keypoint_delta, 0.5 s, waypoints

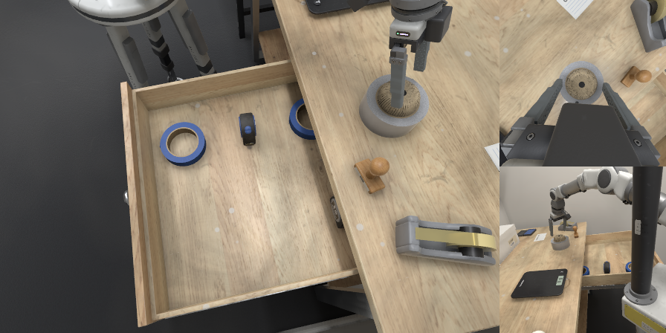R 262 452 321, 30 93 -22, -58 0 -82, 80. Camera 716, -3 94 35, 100 3 0

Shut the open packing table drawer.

R305511445515486525550493505
